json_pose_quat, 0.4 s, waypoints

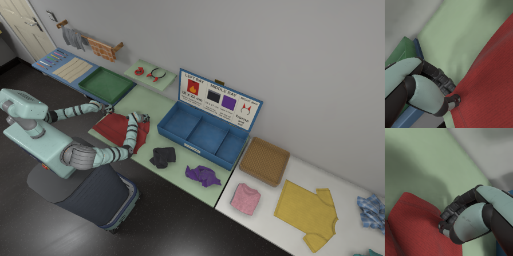R 576 -110 11, 0 0 -100, 100 -1 0, 2, tips 14 35 101, 18 48 103, 3 52 103. L 507 187 12, 0 1 -100, -100 0 0, 4, tips 14 -33 102, 17 -48 104, 3 -52 104. Base. Camera -81 -924 1385, 48 28 -83, 51 -86 1
{"right": {"position": [0.576, -0.110, 0.011], "rotation": [0.001, -0.709, -0.705, 0.001], "gripper": 0.002, "thumb": [0.014, 0.035, 0.101], "index": [0.018, 0.048, 0.103], "middle": [0.003, 0.052, 0.103]}, "left": {"position": [0.507, 0.187, 0.012], "rotation": [0.003, -0.707, 0.707, 0.004], "gripper": 0.004, "thumb": [0.014, -0.033, 0.102], "index": [0.017, -0.048, 0.104], "middle": [0.003, -0.052, 0.104]}, "base": [0.000, 0.000, 0.000]}

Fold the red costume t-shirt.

{"right": {"position": [0.575, -0.110, 0.008], "rotation": [0.001, -0.709, -0.705, 0.000], "gripper": 0.012, "thumb": [0.013, 0.028, 0.104], "index": [0.017, 0.052, 0.104], "middle": [0.003, 0.053, 0.105]}, "left": {"position": [0.507, 0.187, 0.010], "rotation": [0.004, -0.706, 0.708, 0.002], "gripper": 0.012, "thumb": [0.012, -0.028, 0.103], "index": [0.017, -0.050, 0.105], "middle": [0.003, -0.053, 0.104]}, "base": [-0.001, 0.000, 0.000]}
